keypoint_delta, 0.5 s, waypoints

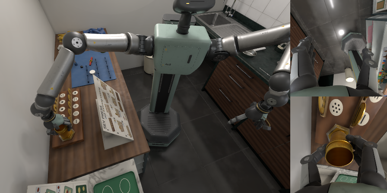R -464 811 360, 1 100 0, 75 -1 66, 52, tips 0 -34 145, 23 27 146, 0 35 147, -23 28 146. L 579 690 364, 0 100 0, -100 0 4, 126, tips 0 76 145, 23 -74 147, 0 -74 147, -23 -74 147. Base. Camera 1706, 3 79 61, 100 -4 0

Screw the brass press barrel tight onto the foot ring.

R500500499502499569500499431t500511497i500497499m500490499r500497499 L500500500501501500501500500 B500500500
